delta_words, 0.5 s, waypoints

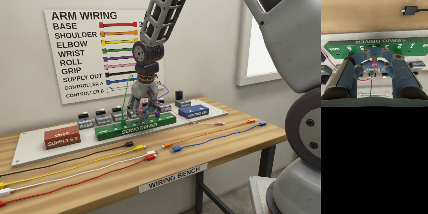R -79 297 770, -15 94 30, -90 -1 -43, 0, tips 18 -5 145, 18 5 146, -18 12 145, -18 -13 145. Camera 376, -1 34 94, 100 4 0

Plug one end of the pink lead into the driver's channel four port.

R left 1 down 11 tipaway 0t500527481i500460469m500461474r500539475
